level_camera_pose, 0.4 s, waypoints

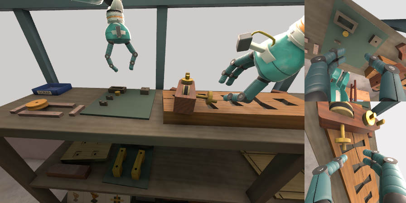R 211 109 284, -17 77 61, 24 -57 78, 37, tips 0 -28 145, 12 26 146, -12 26 146. L -119 85 460, 7 99 -11, 94 -3 34, 45, tips 0 32 146, 12 -31 146, -12 -30 147. Base. Head 33 28. Camera 223, 0 47 88, 100 0 0
R553527321483577561524443578037t500500500i500500500m500500500 L470521365507599489594497534045t500500500i500500500m500500500 B500500500 E500500

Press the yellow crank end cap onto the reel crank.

R552528321483577561524443578037i500499499m500499499 L462532370509598482591499541045 E499500
